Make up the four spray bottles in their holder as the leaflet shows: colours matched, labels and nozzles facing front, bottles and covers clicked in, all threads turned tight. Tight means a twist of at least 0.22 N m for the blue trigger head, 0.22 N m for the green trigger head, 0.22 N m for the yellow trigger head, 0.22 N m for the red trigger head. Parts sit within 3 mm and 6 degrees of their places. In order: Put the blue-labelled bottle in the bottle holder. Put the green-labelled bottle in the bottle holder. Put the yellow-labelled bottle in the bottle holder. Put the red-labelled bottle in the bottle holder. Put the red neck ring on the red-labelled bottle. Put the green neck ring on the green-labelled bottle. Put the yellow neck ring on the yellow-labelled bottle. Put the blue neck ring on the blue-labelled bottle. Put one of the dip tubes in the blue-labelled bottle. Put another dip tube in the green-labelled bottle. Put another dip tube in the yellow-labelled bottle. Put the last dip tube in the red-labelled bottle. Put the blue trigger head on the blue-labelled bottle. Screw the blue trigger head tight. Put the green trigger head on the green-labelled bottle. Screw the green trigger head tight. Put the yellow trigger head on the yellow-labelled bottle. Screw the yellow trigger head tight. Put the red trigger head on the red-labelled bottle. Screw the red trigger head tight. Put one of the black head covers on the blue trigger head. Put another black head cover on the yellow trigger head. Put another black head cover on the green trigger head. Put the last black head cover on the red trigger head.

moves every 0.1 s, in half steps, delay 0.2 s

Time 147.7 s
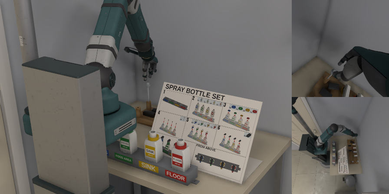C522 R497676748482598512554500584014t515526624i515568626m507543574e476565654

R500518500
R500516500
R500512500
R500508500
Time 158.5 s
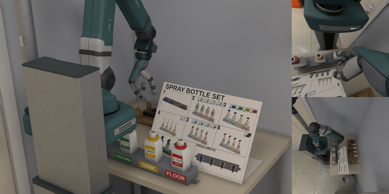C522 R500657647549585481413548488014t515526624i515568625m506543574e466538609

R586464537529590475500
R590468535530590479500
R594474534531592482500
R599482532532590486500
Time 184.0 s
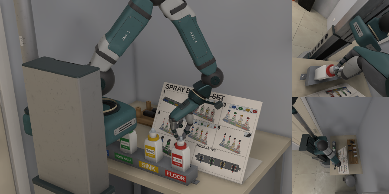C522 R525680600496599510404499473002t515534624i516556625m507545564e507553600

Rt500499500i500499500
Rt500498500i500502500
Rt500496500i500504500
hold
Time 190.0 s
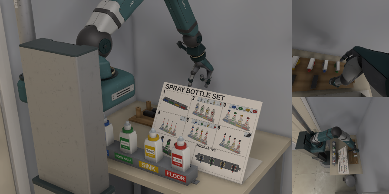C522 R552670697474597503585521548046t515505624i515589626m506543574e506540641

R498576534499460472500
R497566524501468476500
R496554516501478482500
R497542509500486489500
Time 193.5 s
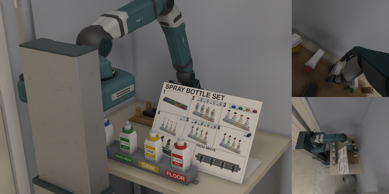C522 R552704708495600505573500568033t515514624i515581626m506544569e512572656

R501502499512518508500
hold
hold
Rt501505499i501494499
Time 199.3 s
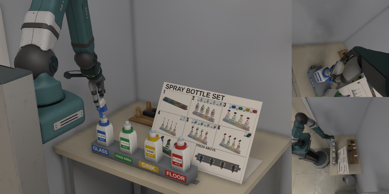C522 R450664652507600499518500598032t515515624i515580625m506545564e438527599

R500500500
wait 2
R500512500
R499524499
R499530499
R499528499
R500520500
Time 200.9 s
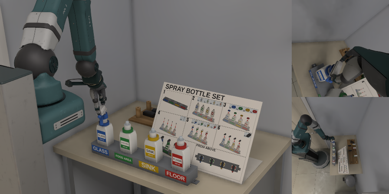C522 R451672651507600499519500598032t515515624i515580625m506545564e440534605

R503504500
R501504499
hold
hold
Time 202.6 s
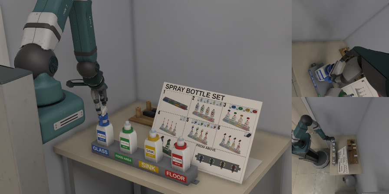C522 R452673651507600498519500598033t515514624i515580625m506545563e440534605

Rt500491500i500508500m500499505
Rt500491500i500505500m500499507
Ri500502500m500499507
R501500499503502500500t501493500i500505500m500500505
R503492497517506499500m500500503
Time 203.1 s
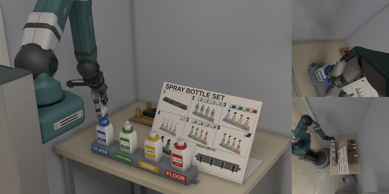C522 R452673651507600498519500598045t515506624i515588626m506544568e441534605

R510484493531512499500i500504500m500500502
R531484491538518497500t500499500
R549488494538522497500t500502500m500500501
R553498511532520498500
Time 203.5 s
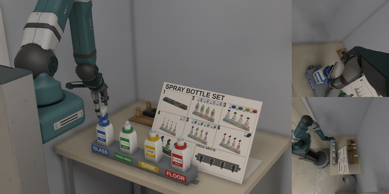C522 R453672651508599509524489597054t515499624i515592626m506543573e441535606

R539506523524512498500
R505508513513502498500
R469506495504494498500
R436502498500486500500
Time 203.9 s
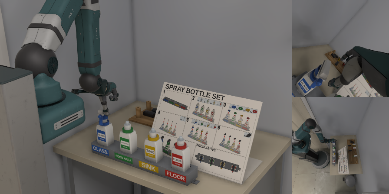C522 R462670653512595530535468588052t515501624i515592626m506543574e448542609

R421500514500480500500
R429500543500480500500
R451502567500484500500
R487502575
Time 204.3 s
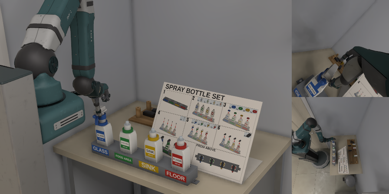C522 R451671654510594533527466590052t514501624i515592626m506543574e442543612

R521500572501502501500
R554500554501510501500t501502501
R576500527500516500500
R582500489500518500500t499503501
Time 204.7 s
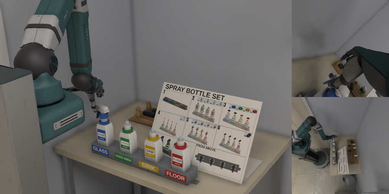C522 R446672667508594533521466592053t515500624i515592626m506543574e438544614

R572500458500518500500
R546500434500514500500
R515500420501508499500t497499499
R477500426501500499500
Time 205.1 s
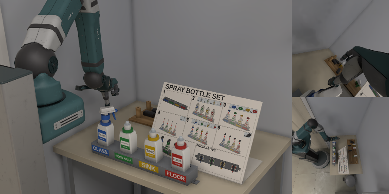C522 R463672668511594532533466588050t517503625i515592626m506543574e446545612

R446502444499492499500t498497499
R424504475499484499500
R417502510500480500500t500497499
R429502543500480500500t501497499
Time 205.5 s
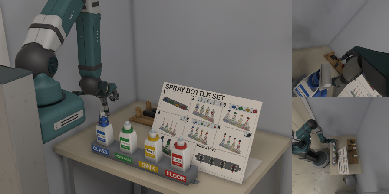C522 R460672654512594532533466588049t514504625i515592626m506543574e447544611

R451500567500486500500t502498500
R487500575t503500500
R522500573499502501500
R557500553500510500500t502502501
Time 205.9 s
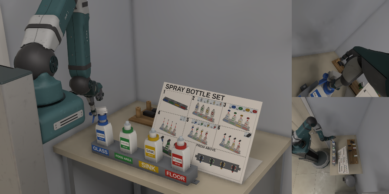C522 R446672661508594533521466592054t513499623i515592626m506543574e438544614

R577500526501516501500t501503501
R580500488501518501500
R571500457500518500500t499503500
R543500431501514499500t497502500
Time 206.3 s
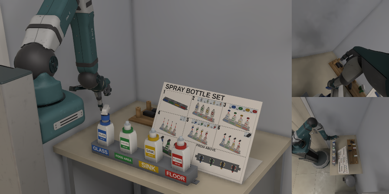C522 R455672672509594532527466590054t517499624i515592626m506543574e442545614

R512502420501508499500
R475502427499500499500t497498500
R443502447499490499500
R423502480500484500500
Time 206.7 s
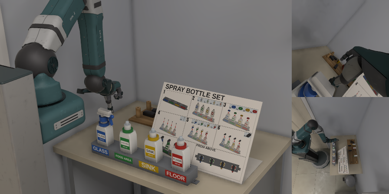C522 R465672660513594532536465587049t516504625i515592626m506543574e449545611

R418502511500480500500t500497499
R432502543500480500500t501498499
R454502566500486500500t502499500
R490500578t503500500
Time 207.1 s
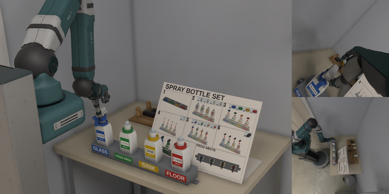C522 R453673654510594533529466590051t513502625i515592626m506543574e442545613

R525500573500502500500
R557500551500510500500t502502500
R577500523501516501500t500503501
R582500486501518501500t499503501
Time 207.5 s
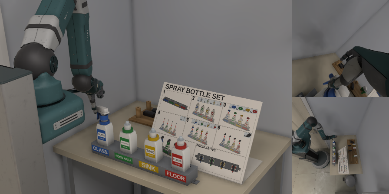C522 R448673669508594533521466592055t516498624i515592626m506543574e439546615

R571500454500518500500t498503501
R542500429500514500500
R512500420
R482502434t498499499
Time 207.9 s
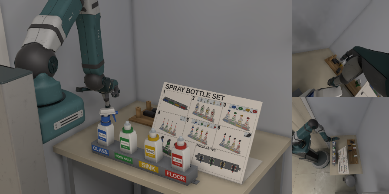C522 R463673668511594532533466588050t517502625i515592626m506543574e447546613

R465502453499496499500t498498499
R458502474499492499500t499497499
R459500491500490500500
R463502504500490500500t501497500
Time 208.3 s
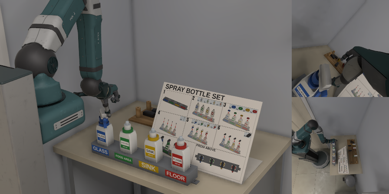C522 R462673655512594532535466587049t514504625i515592626m506543574e448545612

R465502514500490500500t502498500
R467500521500492500500t503498500
R470500521501492501500t505499500
R481500515t509502501
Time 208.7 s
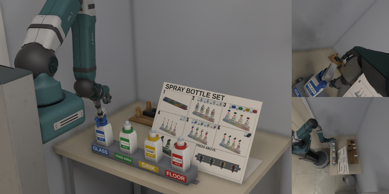C522 R453674654511594532528466590053t511500624i515592626m506543574e444545613

Rt514504502
Rt518505502
R506500503t521507502
R524500489501508501500t523508502
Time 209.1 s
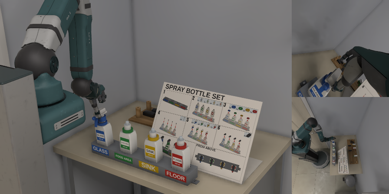C522 R449673657509594533524466591057t503496622i515592626m506543574e441545614

R539496479501514501500t525509502
R543482477501514501500t522508501
R535466486501512501500t516507500
R520458505501506501500t508505500
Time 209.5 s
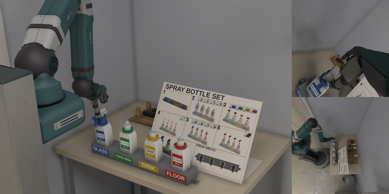C522 R452673655511594532527466590053t515500624i515592626m506543574e443545613

R506460525500500500500t502502500
R497474547500496500500t489497501
R493490554500494500500t486495500
R494498536
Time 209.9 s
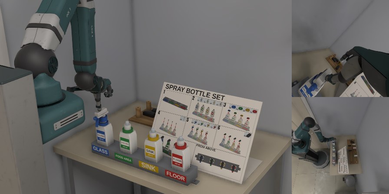C522 R456666655511594532530466589047t530506624i515592626m506543574e444538608

R496500513
Rt498499500
hold
hold
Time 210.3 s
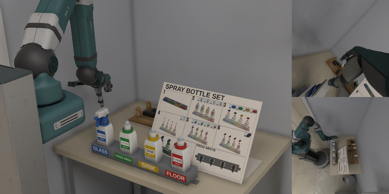C522 R455665663510594532528466590051t516502624i515592626m506543574e442537608

hold
hold
hold
hold
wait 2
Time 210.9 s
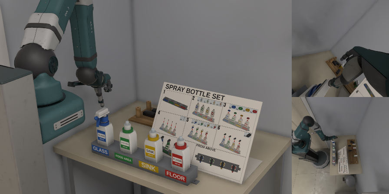C522 R455665663510594533528466590052t515501625i515592626m506543574e442537608

hold
R500508500
R500516500
R501520501
R501518501
R500516500
R501522501
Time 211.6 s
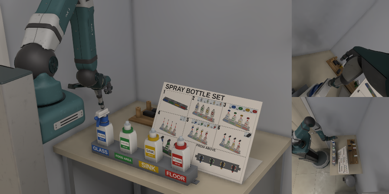C522 R455667663510594533528466590052t515501625i515592626m506543574e442540610

R502522504t499496500
R502522504
Rt499494500
R503520503
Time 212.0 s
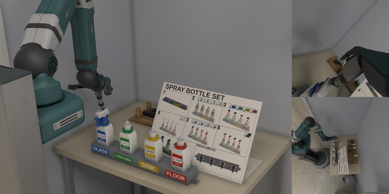C522 R455668663510594532528467590048t516505625i515592626m506543574e443540610

R503514503t500493499
R503508500t500492499
R503500500t500492499
R501490499t499492499
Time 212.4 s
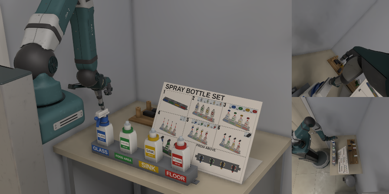C522 R455668663509595531529468590048t515504625i515592626m506543574e442540610

R500482497t499493499
R500476497t500499500
R500484500t500504501
hold
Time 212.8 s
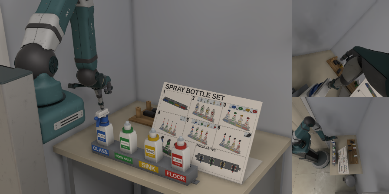C522 R455666663510594532528466590056t515497624i515592626m506543574e442539609

hold
R500500500
hold
hold
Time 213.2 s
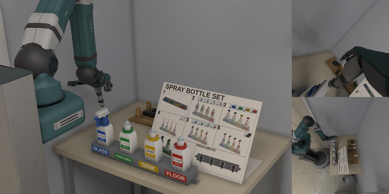C522 R455664663510594533528466590052t515500625i515592626m506543574e442537607

hold
B504500500
B515500500
B531500500
B545500500
B554500500
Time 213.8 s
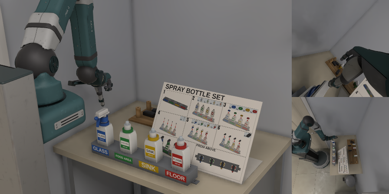C522 R456664664511594533528465590052t515500625i515592626m506543574e443537609

B557500500
B554500501
B545500501
B532500500
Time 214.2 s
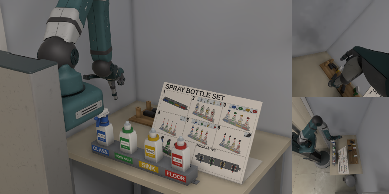C522 R469664682510594533528466590052t515500625i515592626m506543574e455537627

B516500500
hold
hold
hold
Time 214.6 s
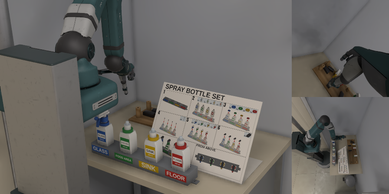C522 R477664694510594532528466590052t515501625i515592626m506543574e464537638

hold
hold
hold
R520498502494504500500t500502500i500497500
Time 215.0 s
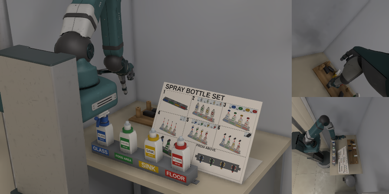C522 R477664693510594533528466590052t515501625i515592626m506543574e463537638

R547500511486508503500t500503500i500496500
R578512519476512505500
R603526523469516507500t500503500
R617536522465516508500t500501500i500498500
